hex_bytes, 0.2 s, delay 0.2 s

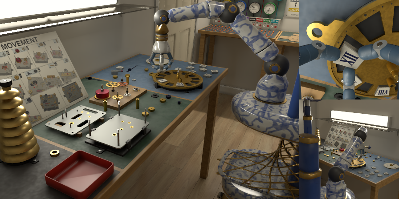R 67 437 1310, 3 100 -5, 85 -5 -52, 29, tips 0 -22 132, 20 11 133, -20 11 133. Base. Camera 1269, 1 41 91, 100 -2 0

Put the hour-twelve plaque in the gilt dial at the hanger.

7FC8028008098027F5E65800800800800800800800800800800800800
